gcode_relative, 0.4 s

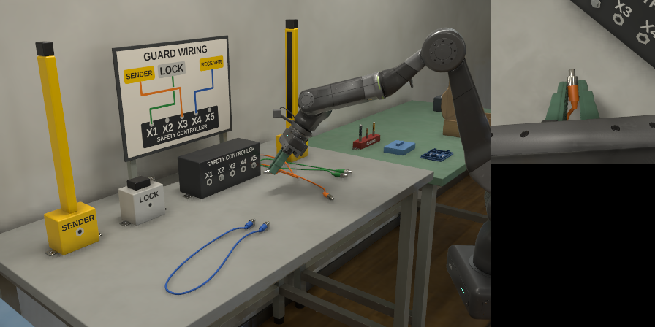R 680 -151 79, 57 13 -81, 22 -97 0, 13. Base. Camera 571 1284 569, 13 -94 -31, -99 -12 -3

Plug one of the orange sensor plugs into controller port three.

G91 G1 X30.3 Y-0.8 Z-5.1 A-0.4 B0.5 C-16.7 S0.4
